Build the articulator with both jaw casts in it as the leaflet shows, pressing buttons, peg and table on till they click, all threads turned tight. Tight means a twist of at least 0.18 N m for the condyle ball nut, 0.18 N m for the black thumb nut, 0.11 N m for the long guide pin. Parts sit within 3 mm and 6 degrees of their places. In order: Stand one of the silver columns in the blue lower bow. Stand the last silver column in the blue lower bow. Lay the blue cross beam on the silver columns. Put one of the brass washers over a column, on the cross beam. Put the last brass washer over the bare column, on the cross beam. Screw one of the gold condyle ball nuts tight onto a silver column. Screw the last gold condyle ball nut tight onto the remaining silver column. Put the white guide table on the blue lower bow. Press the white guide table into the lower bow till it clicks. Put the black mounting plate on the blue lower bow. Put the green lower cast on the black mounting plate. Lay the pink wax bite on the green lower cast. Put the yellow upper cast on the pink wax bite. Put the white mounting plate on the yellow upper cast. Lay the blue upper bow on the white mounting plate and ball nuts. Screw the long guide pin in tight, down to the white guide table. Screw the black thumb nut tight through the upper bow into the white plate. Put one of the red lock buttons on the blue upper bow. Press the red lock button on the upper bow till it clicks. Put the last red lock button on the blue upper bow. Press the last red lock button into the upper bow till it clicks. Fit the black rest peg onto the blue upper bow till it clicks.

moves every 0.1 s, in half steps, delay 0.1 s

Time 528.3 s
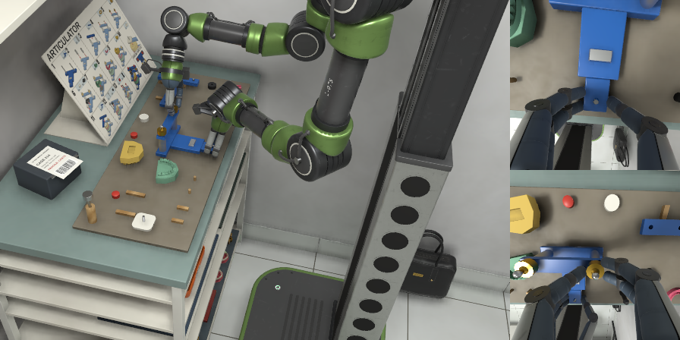C544 R464753575500600502498498600022t500479645i512517646m488519646e548689575 L493771555480598504520501598028t500524645i512479645m488479647e549694467

R502496498498492498500t500508497i500494498m500495498
R502498498500566500500t500511496i500491497m500492497
R502498500500620500500t500509497m500493498
R500498500500648500500
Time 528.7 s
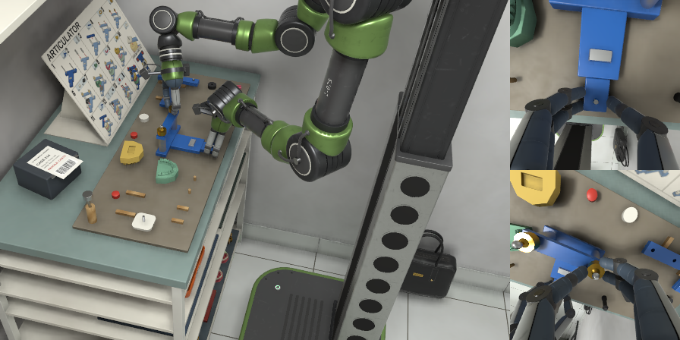C544 R464752574500600501476499597016t500482644i512514646m488517645e544688575 L493771555480598504520501598028t500524645i512479645m488479646e549694467

R500496500498660500500
R500496498498662502500
R500498498498660502500
R500498498499652504500
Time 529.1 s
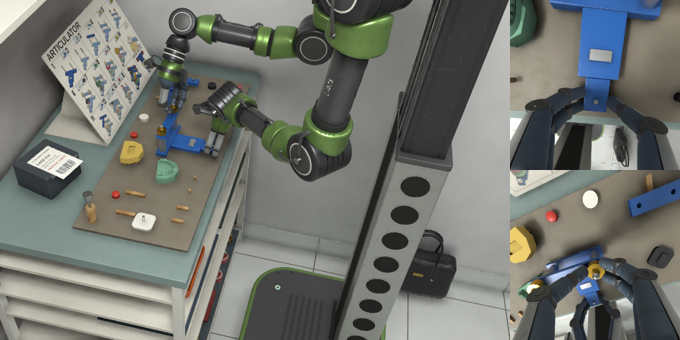C544 R463753575502600501555498583016t500482644i512514645m488516646e557692573 L493771555480598504520501598028t500524645i512479645m488479646e549694467

R500496498499630504500t500504499i500497499m500497499
R500496498499588506500t500501500i500499500m500499500
R499496496501530504500t500499500i500501500m500501500
R500498498500462502500t500498500i500501500m500502500
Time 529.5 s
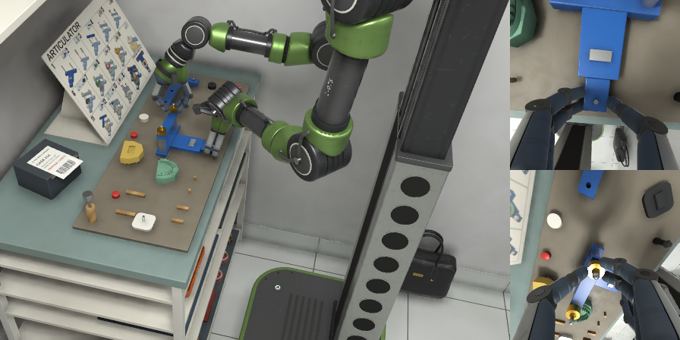C544 R463752575501600500597499525017t500482644i512515646m488517646e566693570 L493771555480598504521501598028t500524645i512479645m488479646e549694467

R502498498502408500500
R502498498500370502500
R502498498500350502500
R502498498498340502500
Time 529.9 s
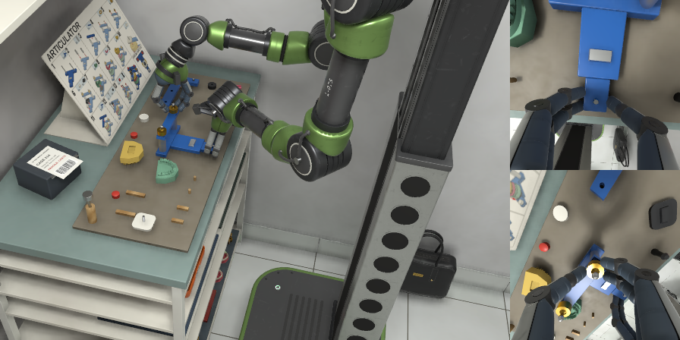C544 R464752575502600501583498555021t500479644i512516646m488518646e563693571 L493771555480598504520501598028t500524645i512479645m488479646e549694467

R501496496496336503500
R501496496496336501500t500501499
R502496498496346501500t500498501i500499501m500497501
R502496498498386498500t500501500i500499500m500499500
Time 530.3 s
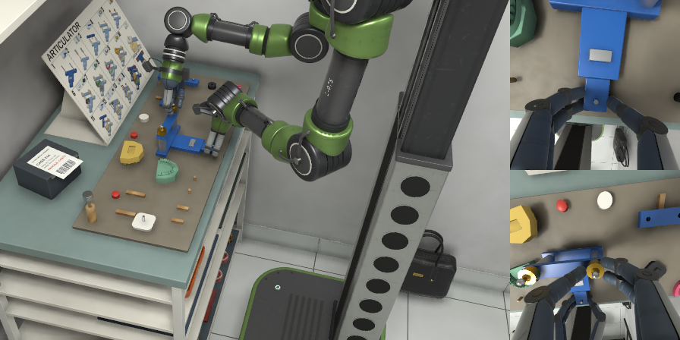C544 R464753574500600501511499599021t500479644i512516646m488518646e550690574 L493771555480598503520501598028t500524645i512479645m488479646e549694467

R504496497498432498500t500505499i500495498m500496499
R504496497500468498500t500510497i500492497m500493497
Rm500494498
Ri500492498m500494498
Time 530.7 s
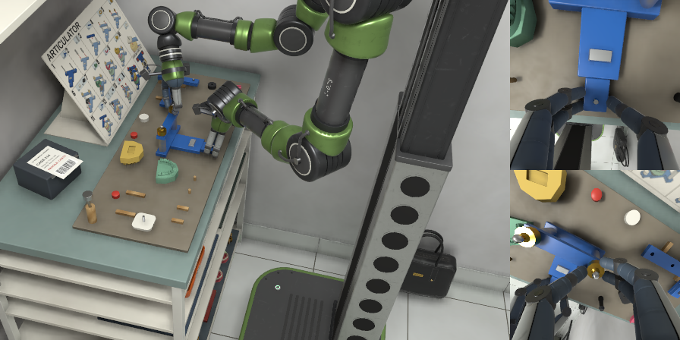C544 R464752574500600500462500592017t500482644i512515646m488516646e542687575 L493771555480598503520501598028t500524645i512479645m488479646e549694467

Rt500504499i500495499m500496499
hold
hold
R502498500500550500500
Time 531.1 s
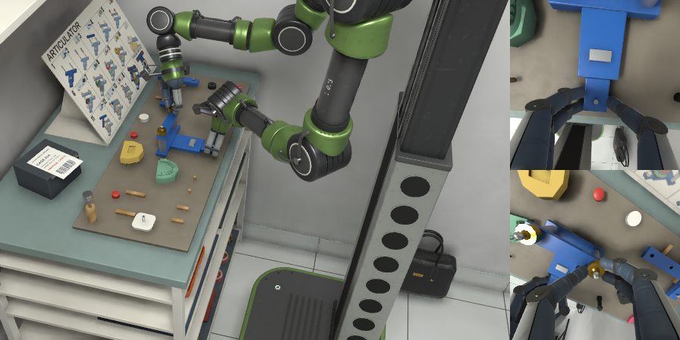C544 R464752574500600500460500592017t500482644i512515646m488516646e541687575 L493771555480598503520501598028t500524645i512479645m488479646e549694467

R500498498500600500500
R500498498500640500500
R500498498500656500500
R502498498498662502500
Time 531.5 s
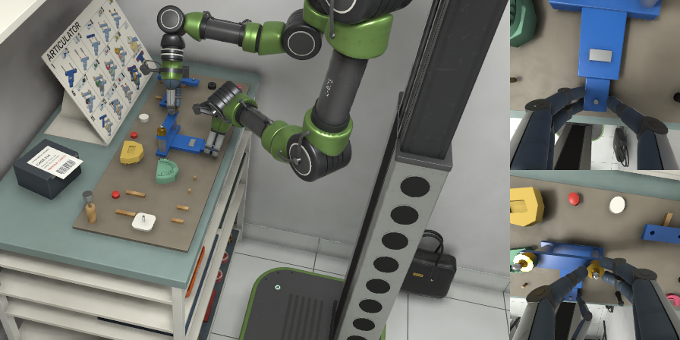C544 R463752574501600501510499600016t500482644i512514646m488516646e548689575 L493771555480598504520501598028t500524645i512479645m488479646e549694467

R502498498498662502500
R500498498498656502500
R500498498499648504500t500506499i500495499m500496499
R498498498499618504500t500502499i500498499m500498499
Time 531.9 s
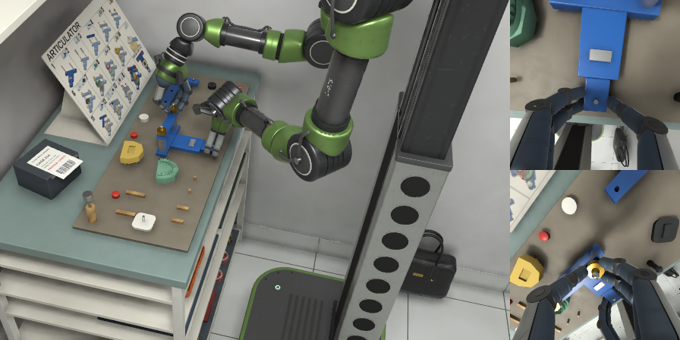C544 R464752575502600501583498556016t500482644i512514646m488516646e561693572 L493771555480598504520501598028t500524645i512479645m488479646e549694467

R500496498499576504500t500499500i500501500m500501500
R500498498500508502500t500498500i500502500m500502500
R501498496500444502500t500498500i500502500m500502500
R502500498502392500500
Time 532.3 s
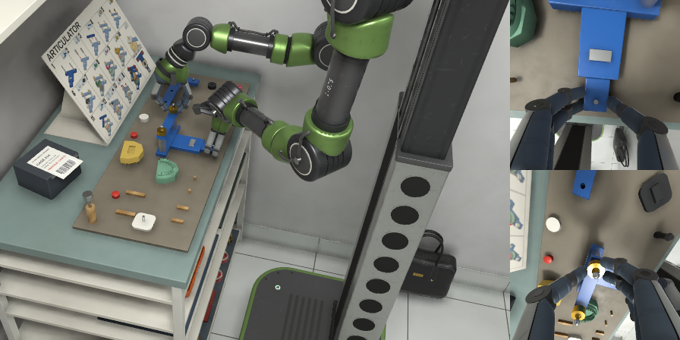C544 R463752575501600500597499524019t500480644i512516647m488518646e566693570 L493771555480598504520501598028t500524645i512479645m488479646e549694467

R502498498500362502500t500499500
R502498498498346502500
R499496496496340503500 Lt500478492i500519493m500519494
R499496496496336503500 Lt500476491i500521492m500521493
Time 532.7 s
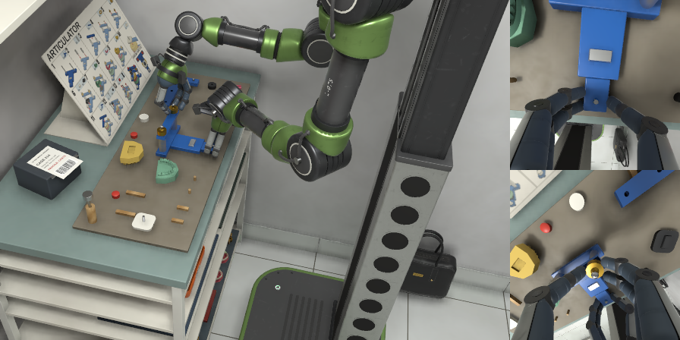C544 R464753574501600501557498582022t500479644i512517646m488519646e560692572 L493771555480598504520501598028t500524645i512479645m488479646e549694467

R502496498498336500500t500501500i500503500m500501500
R502496498498356500500t500503501i500498500m500497501
R504496497498400498500i500498500
R504496497498466498500t500503501
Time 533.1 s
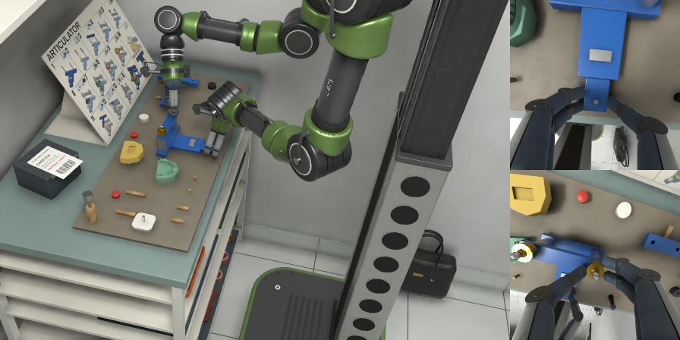C544 R464752574499600501476499597020t500480645i512517646m488518647e546689575 L493771555480598503520501598028t500524645i512479645m488479646e549694467

R502498498500546498500t500501500m500499500
R500498500500606498500t500503498i500497499m500497498
R500498500500642500500t500506497i500495498m500494497
R500498500498658500500m500495498
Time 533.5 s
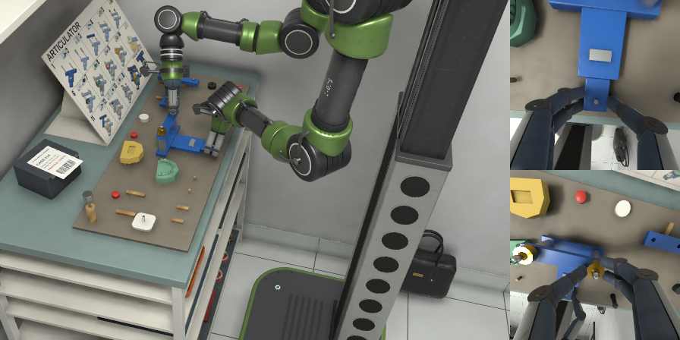C544 R463752574500600501497499600018t500481645i512516646m488517647e546689575 L493771555480598504520501598028t500524645i512479646m488479646e549694467

R500498498498662502500t500507497
R500496498498660502500t500508497i500495498m500495498
R500496498498654502500m500494498
R500496498499640504500t500505498i500496498m500496498
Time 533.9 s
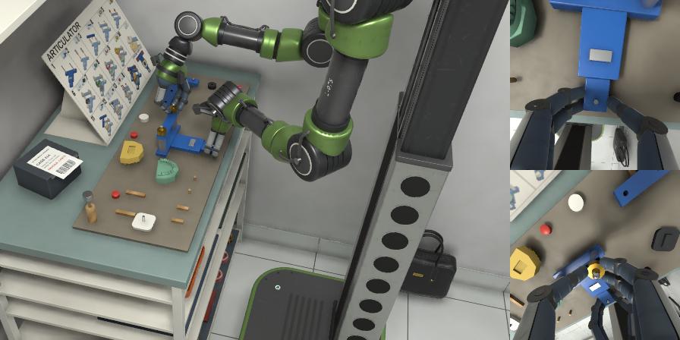C544 R463753575502600501575498566016t500482644i512515646m488516646e560692572 L493771555480598504520501598028t500524645i512479646m488479646e549694467

R498496498501602504500t500501500i500499500m500499500
R500496498501552504500t500499500i500501500m500501500
R500496498500482502500t500497500i500502500m500502500
R502498498500426502500
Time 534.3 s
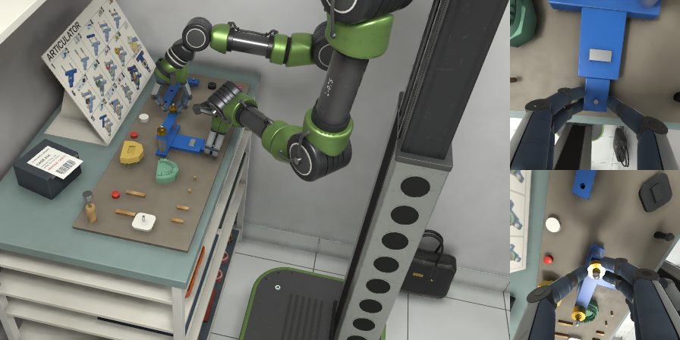C544 R463752575501600500598499521019t500481645i512516646m488517646e566693570 L493771555480598504520501598028t500524645i512479646m488479647e549694467

R502498498500382502500m500501500
R502498498500358502500t500501500
R501498496498344502500i500501500m500501500
R501496496498338502500
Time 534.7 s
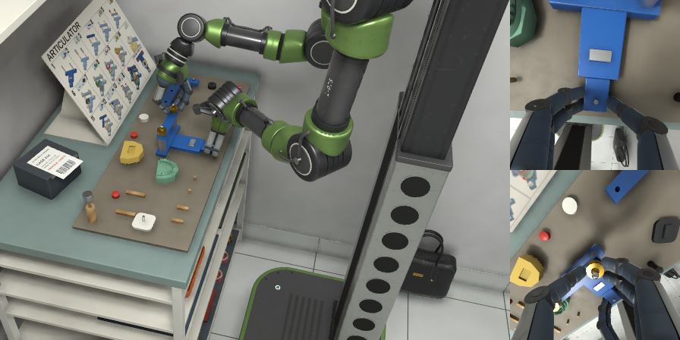C544 R464753574501600501569498573021t500479644i512517646m488518646e562693572 L493771555480598504520501598028t500524645i512479646m488479646e549694467

R502496498498336500500i500501500m500501500
R502496498498338500500t500499501i500500501m500499500
R504496497498368498500t500498501
R504496497498416498500t500502500i500499500m500498500
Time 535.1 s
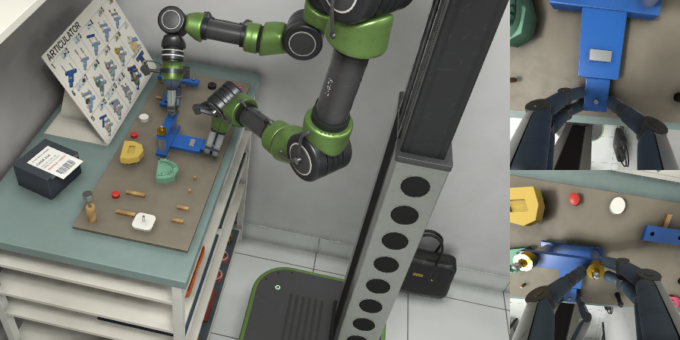C544 R464753574499600501487499599022t500479645i512518646m488519646e548689575 L493771555480598503520501598028t500524645i512479646m488479646e549694467

R502496498498492498500t500507498i500495498m500495499
R500498500500566500500t500511496i500492497m500492497
R500498500500620500500t500508497m500493498
R500498500500648500500t500505499i500497500m500495499
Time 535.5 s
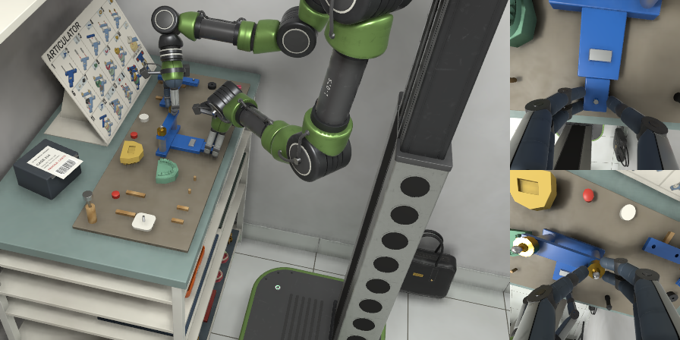C544 R464752574500600501484499599016t500483644i512515645m488516646e544688575 L493771555480598504520501598028t500524645i512479645m488479647e549694467

R500498500498660500500t500506499i500497500
R500498500498662502500t500507498i500496499m500494498
R500498498498658502500t500508497i500495498m500493498
R500498498498652502500
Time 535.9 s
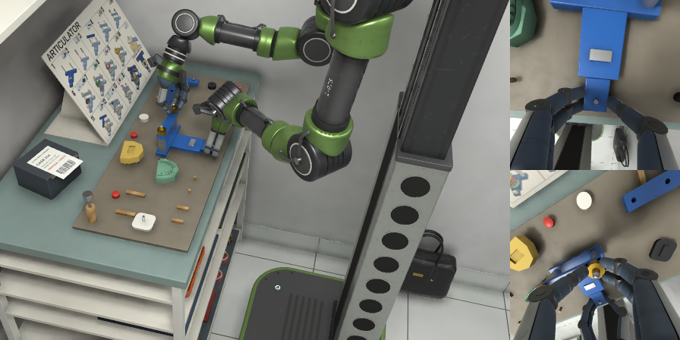C544 R463752575501600501564498577016t500483645i512515646m488516646e557692573 L493771555480598504520501598028t500524645i512479645m488479647e549694467

R500498498499628504500t500504499i500497499m500496499
R500496498499588504500t500500501i500499500m500499500
R499498496499530504500t500498500i500501500m500501500
R501498496500466502500t500497500i500503500m500503500
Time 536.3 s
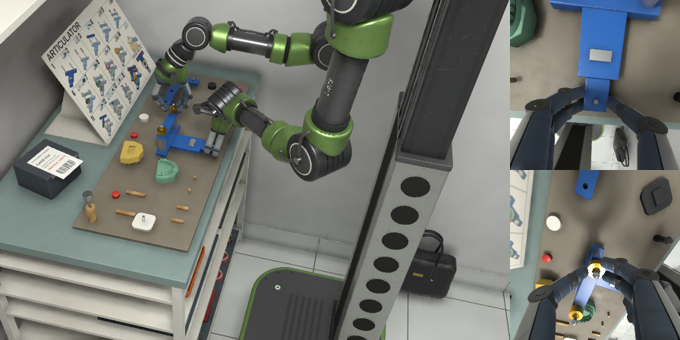C544 R463752575501600500598499522017t500482645i512516646m488517647e566693570 L493771555480598504521501598028t500524645i512479646m488479647e549694467

R501498496500412500500
R502498498500374500500
R502498498498358502500i500502500
R500496498498374502500m500501500
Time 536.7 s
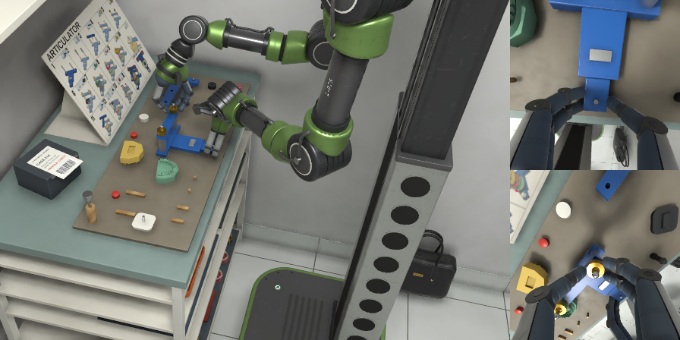C544 R464752574502600501579498562022t500479645i512518646m488519646e563693571 L493771555480598504520501598028t500524645i512479646m488479646e549694467

R499496496496402503500
R500496498498428502500t500499500i500501500m500501500
R502498498498440500500
R504498499500444500500i500501500
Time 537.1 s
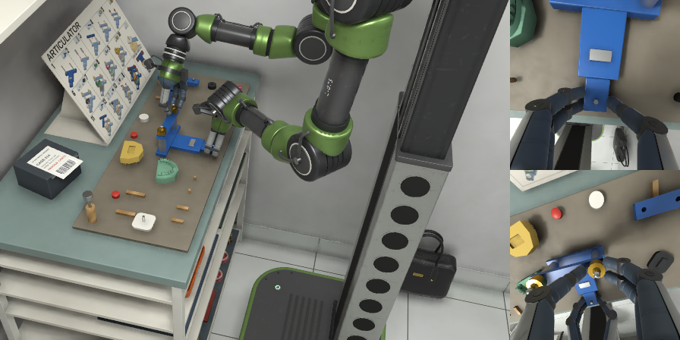C544 R463752574500600500535500594024t500479645i512520646m488520646e555691574 L493771555480598503520501598028t500524645i512479646m488479647e549694467

R502498500500440500500
R504500499500412500500
R502498500500388500500t500503500i500497500m500496500
R504498497500402500500i500496500m500495500
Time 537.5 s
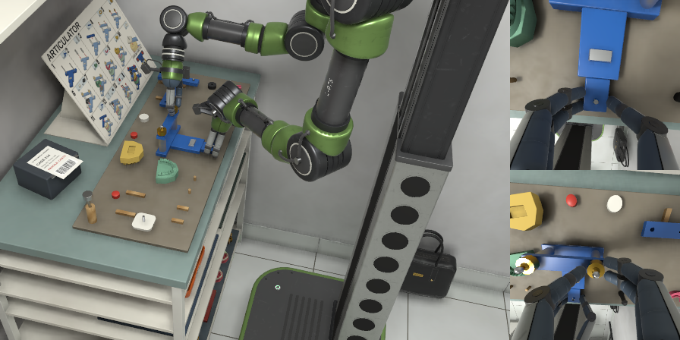C544 R464752574499600500497500600025t500478645i512520646m488520647e549690575 L493771555480598504520501598028t500524645i512479646m488479647e549694467

R502498498500442498500t500504500
R502498498500518498500t500500501i500501500m500499500
R500498498500584500500t500502499i500499500m500498499
R502498498500632500500t500503499m500497499
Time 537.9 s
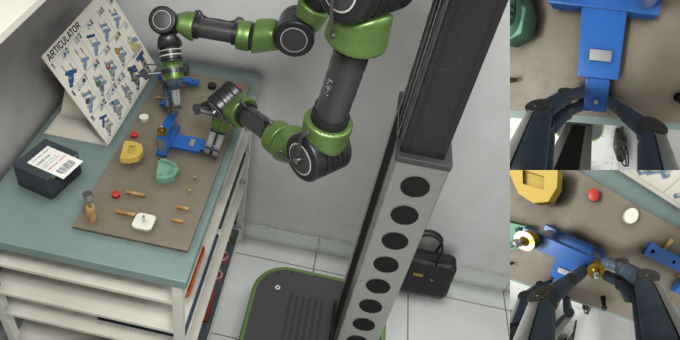C544 R464752574500600500473500596020t500481645i512518646m488517647e543688575 L493771555480598504520501598028t500524645i512479646m488479646e549694467

R502498498500654500500
R500498500498662502500t500504499i500497499m500496499
R500498500498662502500t500505499i500496499m500496499
R500496500498656502500t500506498i500495499m500495499
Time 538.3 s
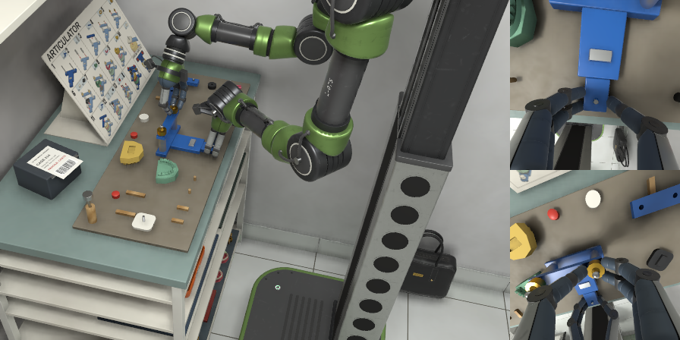C544 R464753575501600501552498586018t500481645i512517646m488516646e555691573 L493771555480598504520501598028t500524645i512479646m488479647e549694467

R500496498499648504500t500507498i500496499
R498496498499616504500t500503499i500498499m500498499
R497496496499576506500t500499500i500501500m500501500
R499496496499510504500t500498500i500502500m500502500
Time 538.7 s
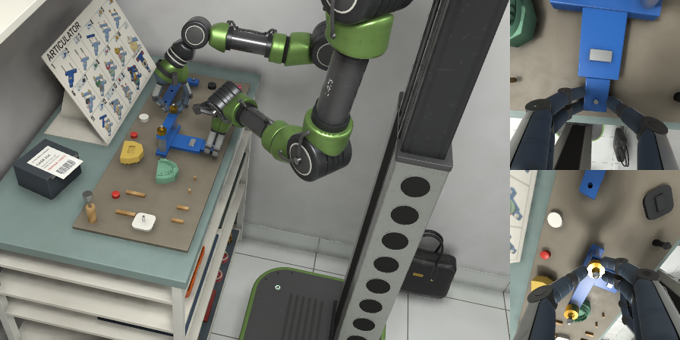C544 R463752575501600500596499527018t500481645i512517646m488516647e565693570 L493771555480598504520501598028t500524645i512479645m488479647e549694467

R501498496500448502500t500497500i500502500m500502500
R502498498500398500500
R502498498500366500500t500499500
R502498498498348500500i500501500m500502500
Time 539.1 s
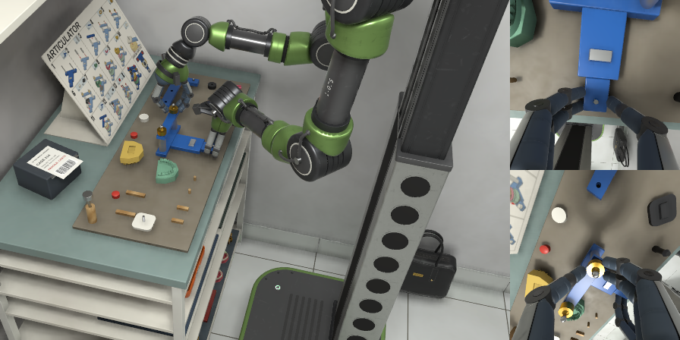C544 R464752575501600501586499550023t500479645i512519646m488518647e565693571 L493771555480598504520501598028t500524645i512479646m488479647e549694467

R499496496498340502500m500502500
R499496496496336503500i500501500m500502500
R502496498496336501500i500501500
R504496497498352498500t500504500i500496500m500495500
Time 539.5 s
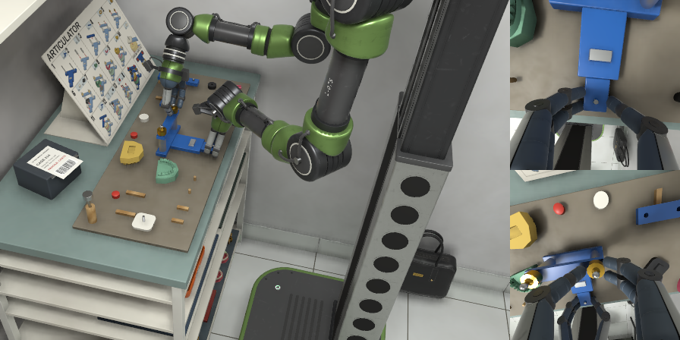C544 R464753574500600502518499598025t500478645i512520646m488520647e553691574 L493771555480598503520501598028t500524645i512479646m488479647e549694467

R504496497498396498500m500495500
R504496497498440498500t500504500
Rt500501499i500500499m500499499
Rt500505498i500497498m500496498
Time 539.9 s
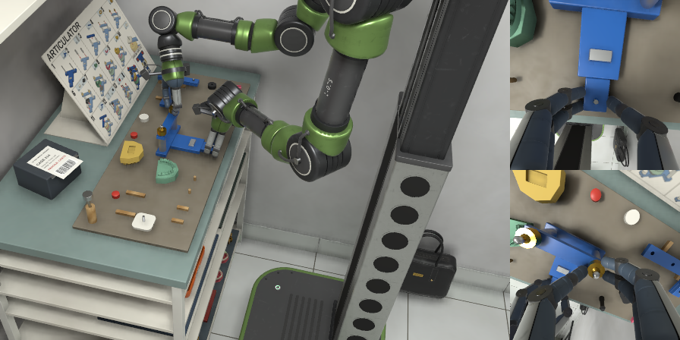C544 R464752574500600500462500592019t500481645i512517647m488517647e542687575 L493771555480598504520501598028t500524645i512479646m488479647e549694467

Rt500508496i500494497m500493497
Rt500508497
Rt500508497i500493498m500493497
Rt500507498
R502498498500518500500m500493498
R500498498502564500500
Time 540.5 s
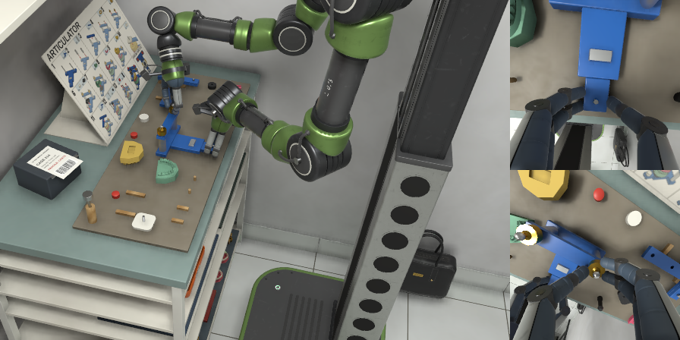C544 R464752574500600500461500592016t500483644i512516645m488516646e542687575 L493771555480598504520501598028t500524645i512479646m488479647e549694467

R500498498502610500500
R500498498500642500500
R500498498498656500500
R500498500498662502500
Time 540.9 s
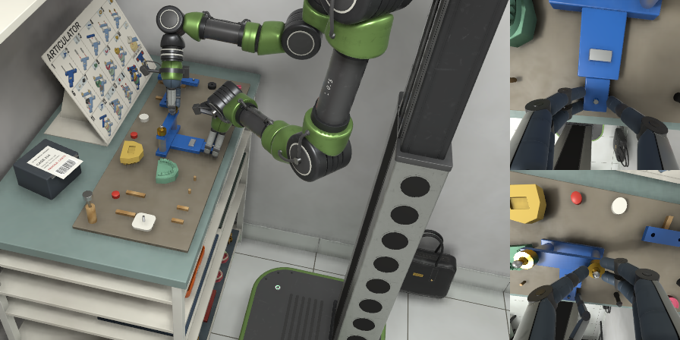C544 R464752574500600501506499600016t500483644i512515645m488516646e549690575 L493771555480598504520501598028t500524645i512479646m488479647e549694467

R500498500498660502500
R500498498498654502500
R498498498499642504500t500506498i500496499m500494498
R497498496499602504500t500502500i500499500m500498500
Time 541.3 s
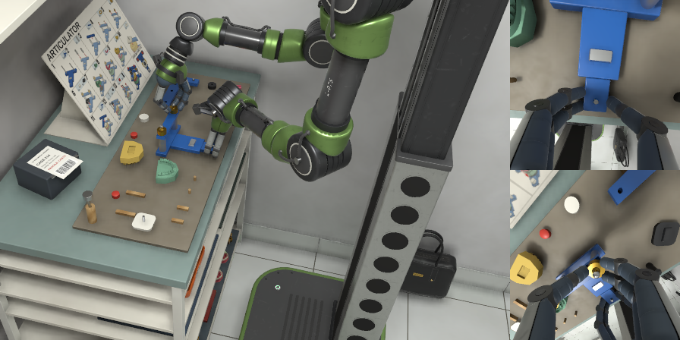C544 R463752575502600501580498560016t500483644i512515645m488516646e562693572 L493771555480598504520501598028t500524645i512479645m488479646e549694467

R502498498500464500500t500499500i500501500m500501500 L502498500500500500500
R504500497t500497500i500502500m500501499
hold
hold
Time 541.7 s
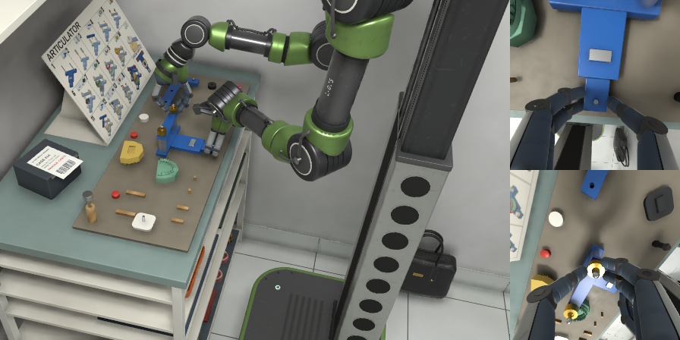C544 R464752575502600501591498541020t500480645i512517646m488518646e564693571 L494771555480598503521501598028t500524645i512479646m488479647e549694468

hold
Ri500501500 Lt500481494i500517494m500516495
Ri500502500m500502500 Lt500483495i500515495m500515496
R502498500500484500500
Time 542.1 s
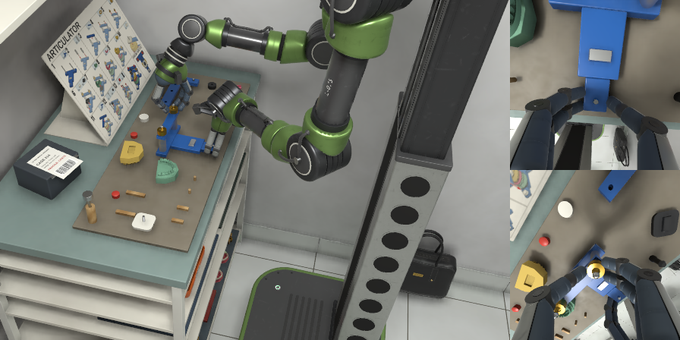C544 R463752575502600501582498557021t500480644i512518646m488519646e562693571 L494771555480598503520501598028t500524645i512479646m488479647e549694468

R502500498498450500500
R502500498498416502500t500499501i500501501m500501501
R501500496496394503500
R499498496497400505500t500503501i500497501m500496501
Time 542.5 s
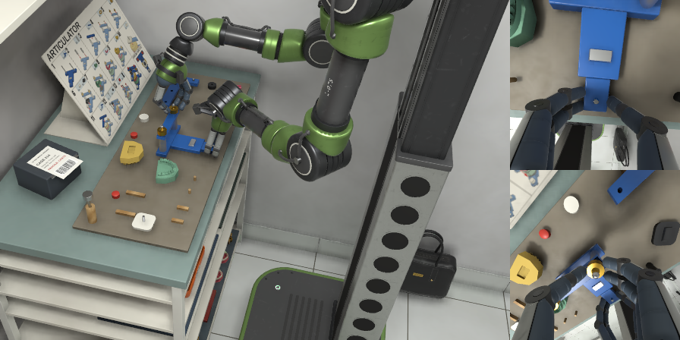C544 R464753575502600501569498573023t500480645i512520646m488521646e560693572 L494771555480598503520501598028t500524645i512479646m488479647e549694468

R499496496496426503500i500496500m500495500
R502496498498458502500t500505500i500495500m500494500
Rt500503499i500497499m500497499
R502498500500492500500t500513494i500490496m500490495
